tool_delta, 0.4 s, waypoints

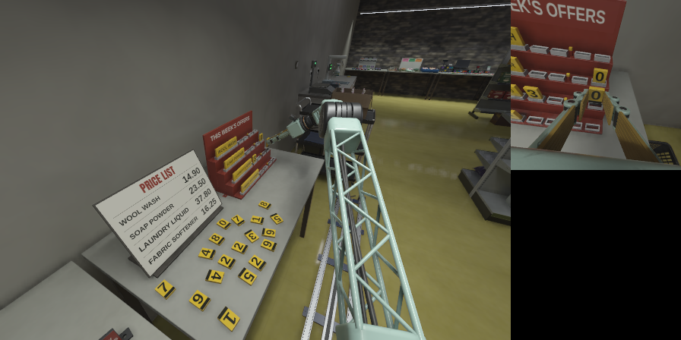R 108 528 1219, -73 58 37, 45 1 89, 37. Base. Head -23 32. Camera 689, 0 53 85, 100 0 0

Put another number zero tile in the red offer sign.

R492505512499503500498
